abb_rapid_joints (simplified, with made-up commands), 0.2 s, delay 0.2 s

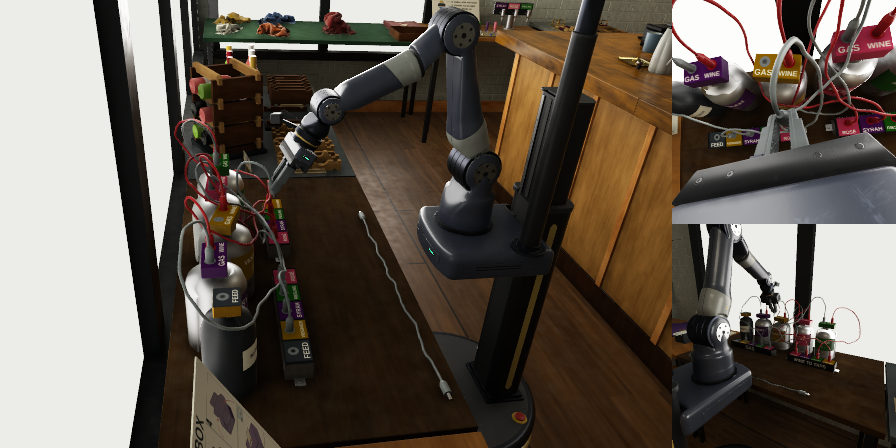R joints -8 24 90 0 32 0, 594 70 298, 54 7 -84, 14 -99 1, 16. Torso joints 513. Base. Camera 698 1295 891, -18 -85 -49, -98 17 6
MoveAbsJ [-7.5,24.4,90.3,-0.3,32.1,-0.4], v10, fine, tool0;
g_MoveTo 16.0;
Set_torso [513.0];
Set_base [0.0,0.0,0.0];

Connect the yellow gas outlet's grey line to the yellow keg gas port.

MoveAbsJ [-12.3,35.4,76.3,-17.3,26.6,23.5], v400, fine, tool0;
g_MoveTo 0.0;
Set_base [-0.1,0.1,0.0];
